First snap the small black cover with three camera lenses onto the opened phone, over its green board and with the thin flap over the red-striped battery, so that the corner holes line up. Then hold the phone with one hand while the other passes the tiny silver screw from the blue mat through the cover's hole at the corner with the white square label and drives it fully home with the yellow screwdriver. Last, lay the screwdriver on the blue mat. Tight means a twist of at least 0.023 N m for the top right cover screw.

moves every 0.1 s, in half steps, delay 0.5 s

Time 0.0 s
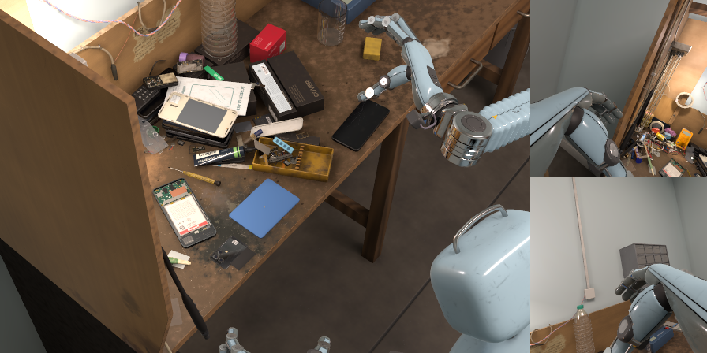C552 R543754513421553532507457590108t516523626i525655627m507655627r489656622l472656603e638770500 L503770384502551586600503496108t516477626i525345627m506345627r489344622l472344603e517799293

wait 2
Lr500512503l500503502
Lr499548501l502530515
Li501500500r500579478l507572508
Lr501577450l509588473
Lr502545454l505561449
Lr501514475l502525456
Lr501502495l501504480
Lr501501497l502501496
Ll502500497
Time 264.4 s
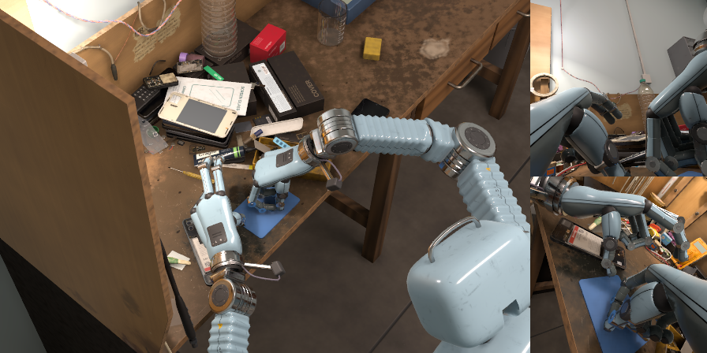C552 R503843499521598499402521505000t523578627i524592625m505562578r490558573l479558567e599816511 L480830496520560578540568438108t514471626i525345628m506345627r491437572l479439562e485850366

Ri500499500
R503500500500502500500i500499500 L503500500
R503500500500506500500i500499500
R506500499500506500500i500499500 L504500501e498496499
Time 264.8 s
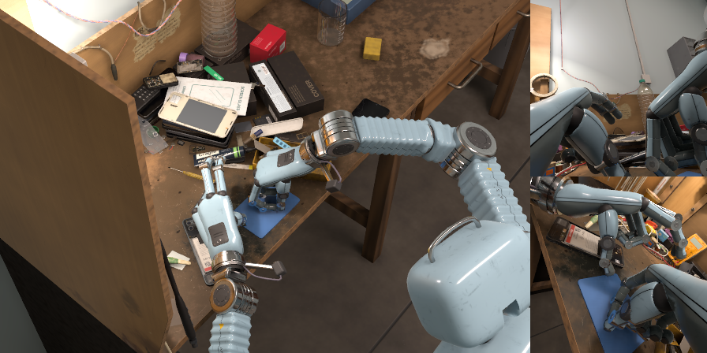C552 R503843499521598498403521508000t523578627i524592625m505562578r490558573l479558567e600816511 L481830496520560578540568438108t514471626i525345628m506345627r491437572l479439562e485850366

R506500499500506500500i499500500 L504498501
R504500501500506500500i499500500 L506498499
R504500501500508500500 L504500498
R504500501500508500500 L503500500
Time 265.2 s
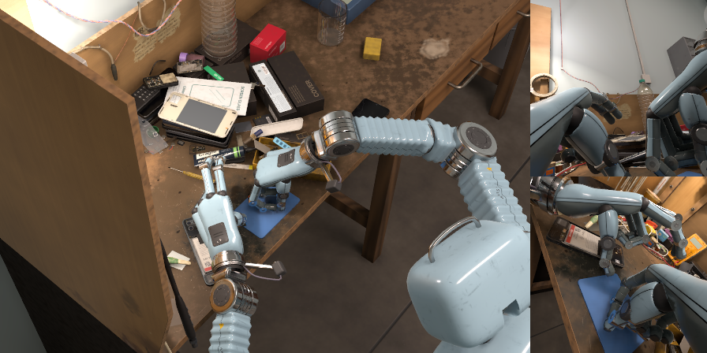C552 R503843499521598498403521509000t523578627i524592625m505562578r490558573l479558567e600816511 L481830497520560578540568438108t514471626i525345628m506345627r491437572l479439562e485850366

R506500499500506500500i501499500 L504500501
R506500499501506498500 L506500499
R506500499501506498500
R504500498500506500500 L503498500
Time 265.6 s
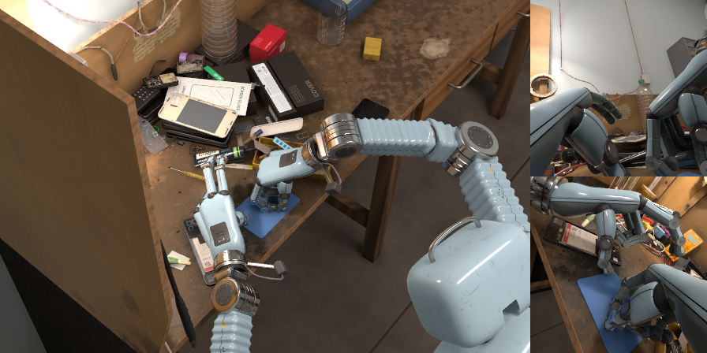C552 R504843499521598497403521514000t523578627i524593625m505562578r490558573l479558567e601815512 L482830497520559578540568438108t514471626i525345628m506345627r491437572l479439562e485850366

R503500500500506500500i499500500 L504498501
R504500501500508500500 L506498499
R506502499500508500500
R506502499500506500500 L504500498
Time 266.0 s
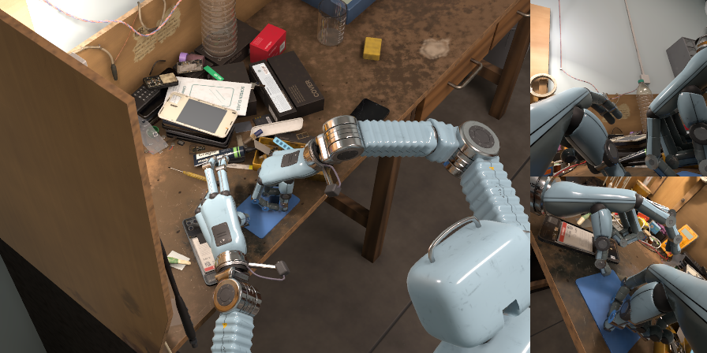C552 R505843499521598496404521519000t523578627i524593625m505562578r490558573l479558567e601815512 L482830497520560578540568438108t514471626i525345628m506345627r491437572l479439562e485850366

R506500499500506500500
L503498500
hold
hold
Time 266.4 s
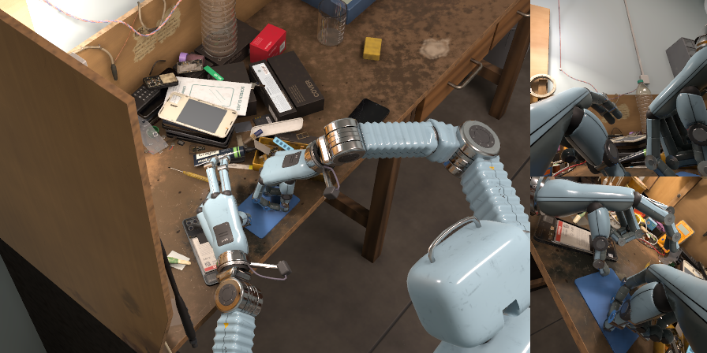C552 R506843499521598495405521524000t523578627i524593625m505562578r490558573l479558567e601815512 L483830497520560578540568438108t514471626i525345628m506345627r491437572l479439562e485851366

hold
hold
R503500500500502500500 L501500498
R503500500500504500500 L503500500
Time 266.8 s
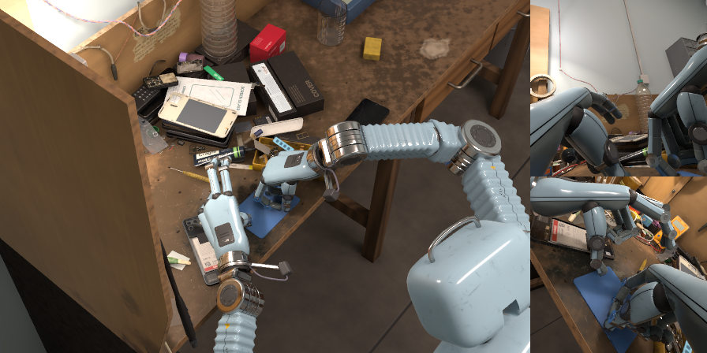C552 R507843499520598494406521528000t523578627i524593625m505562578r490558573l479558567e602815512 L484830496520560578540568438108t514471626i525345628m506345627r491437572l479439562e485851366

R503500500500504500500t500502500 L504498498
R506500499500504500500 L504498498
R506500499500504500500t500501500 L504500498
R504500498500504500500
R504500498500506500500 L503500500
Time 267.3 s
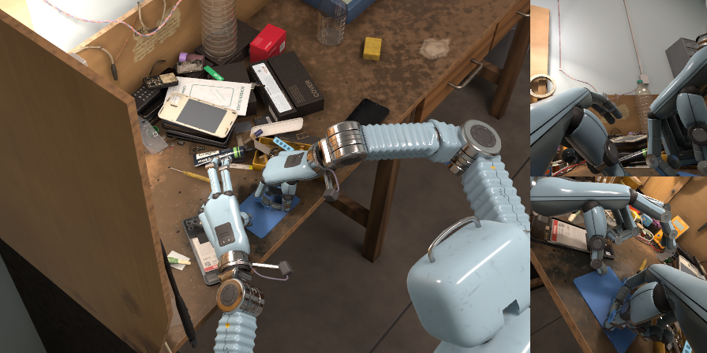C552 R507843499520598493407521529000t523578627i524593625m505562578r490558573l479558567e602815512 L484830496520560578540568438108t514471626i525345628m506345627r491437572l479439562e485851366

R506500499 L506498499
R506500499500504500500
R504500498500504500500 L504500498
R504500498501504498500 L504500498
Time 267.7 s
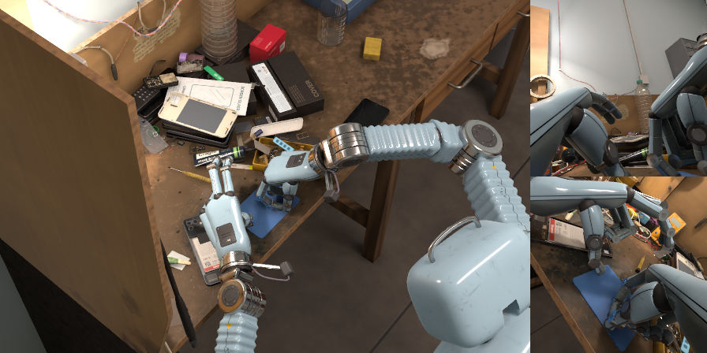C552 R508843499520598493408521532000t523579627i524593625m505562578r490558573l479558567e602814512 L485830496520560578540568438108t514471626i525345628m506345627r491437572l479439562e486851366

R506500499501506498500
L503498500
R504500498500504500500 L504500498
hold
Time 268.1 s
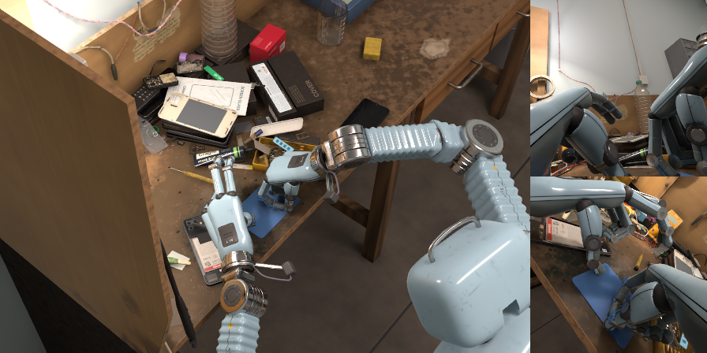C552 R508843499519598492409521535000t523578627i524593625m505562578r490558573l479558567e603814512 L485830496520560578540568438108t514471626i525345628m506345627r491437572l479439562e486852366

hold
hold
hold
hold
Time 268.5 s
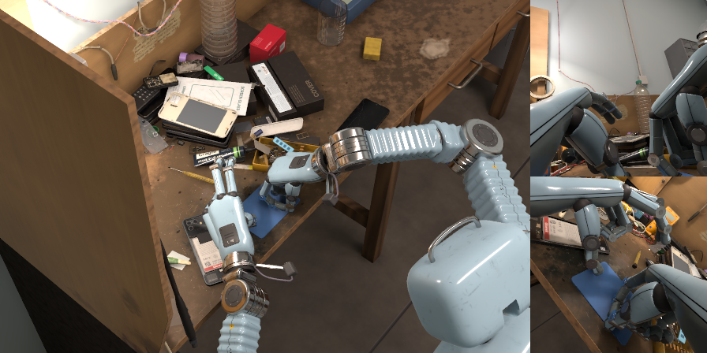C552 R509843499520598492410521538000t523578627i524593625m505562578r490558573l479558567e603814512 L486830496520560578540568438108t514471626i525345628m506345627r491437572l479439562e486852366

R503500500500502500500
R503500500500504500500
R503500500500504500500
R503500500
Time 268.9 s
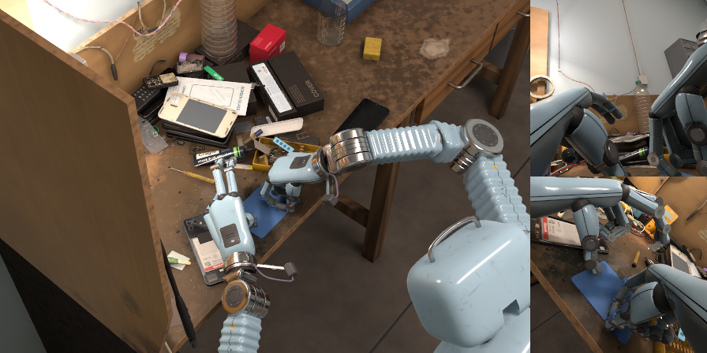C552 R509843499519598492411521540000t523578627i524593625m505562578r490558573l479558567e603814512 L486830496520560578540568438108t514471626i525345628m506345627r491437572l479439562e486852366

R503500500500502500500
hold
R501500498
Rt500501500
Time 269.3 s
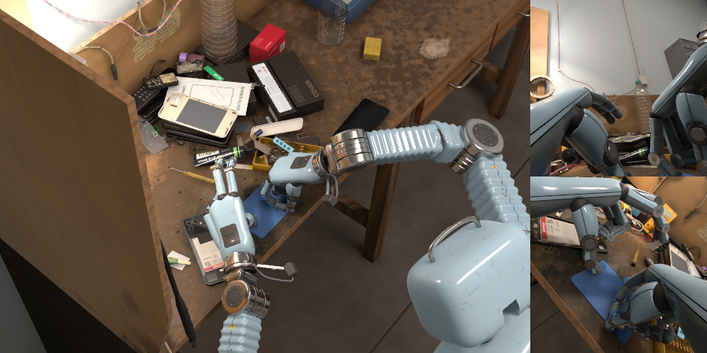C552 R510843499519598491411521541000t523578627i524593625m505562578r490558573l479558567e603814512 L486830496520560578540568438108t514471626i525345628m506345627r491437572l479439562e486852366

hold
hold
R501500498502500504500
R504500498502500507500
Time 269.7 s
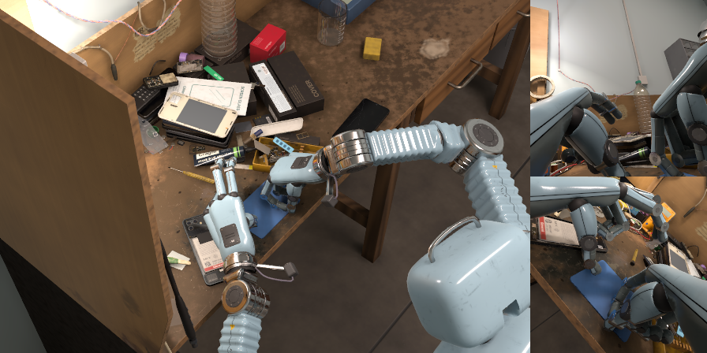C552 R510843499519598491412521542000t523578627i524593625m505562578r490558573l479558567e603814512 L486830496520560578540568438108t514471626i525345628m506345627r491437572l479439562e486852366

R504500498504500508500
R504500498504500508500
R503500500504500508500
R503500500504500508500
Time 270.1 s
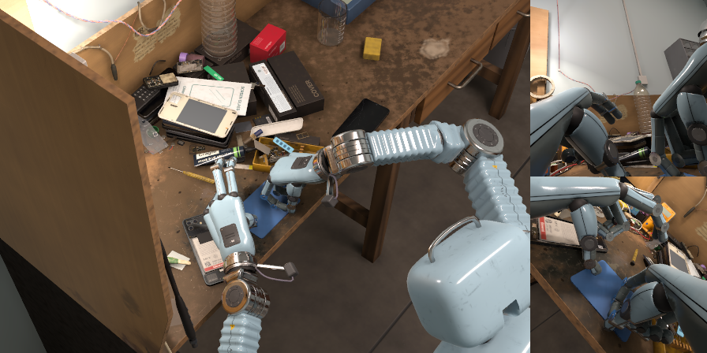C552 R510843499519598491412521542000t523579627i524593625m505562578r490558573l479558567e603814512 L486830496520560578540568438108t514471626i525345628m506345627r491437572l479439562e486852366

hold
R501500498
hold
hold
